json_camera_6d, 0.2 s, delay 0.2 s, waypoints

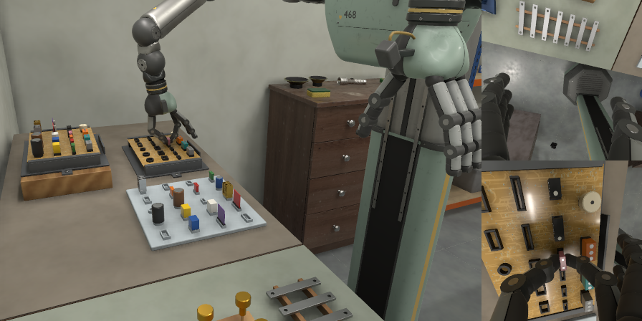R -222 -66 1200, 11 89 44, 90 -28 34, 0, tips 0 -8 144, 23 77 145, 0 8 146, -23 78 145. L 222 -25 519, -3 93 36, -55 -32 77, 126, tips 0 76 145, 23 -74 147, 0 -74 147, -23 -74 147. Base. Camera 433, 3 -93 -37
{"right": {"position": [-0.222, -0.066, 1.200], "rotation": [-0.423, -0.353, 0.834, 0.899, -0.280, 0.337], "gripper": 0.000, "thumb": [0.000, -0.008, 0.144], "index": [0.023, 0.077, 0.145], "middle": [0.000, 0.008, 0.146], "ring": [-0.023, 0.078, 0.145]}, "left": {"position": [0.222, -0.025, 0.519], "rotation": [-0.836, 0.180, -0.519, -0.548, -0.316, 0.774], "gripper": 0.126, "thumb": [0.000, 0.076, 0.145], "index": [0.023, -0.074, 0.147], "middle": [0.000, -0.074, 0.147], "ring": [-0.023, -0.074, 0.147]}, "base": [0.000, 0.000, 0.000]}

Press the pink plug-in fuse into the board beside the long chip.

{"right": {"position": [-0.222, -0.059, 1.203], "rotation": [-0.423, -0.353, 0.835, 0.899, -0.279, 0.337], "gripper": 0.000, "thumb": [0.000, 0.016, 0.129], "index": [0.023, 0.078, 0.145], "middle": [0.000, -0.033, 0.115], "ring": [-0.023, 0.079, 0.145]}, "left": {"position": [0.223, -0.025, 0.519], "rotation": [-0.835, 0.177, -0.520, -0.549, -0.323, 0.771], "gripper": 0.126, "thumb": [0.000, 0.076, 0.145], "index": [0.023, -0.074, 0.147], "middle": [0.000, -0.074, 0.147], "ring": [-0.023, -0.074, 0.147]}, "base": [0.000, 0.000, 0.001]}
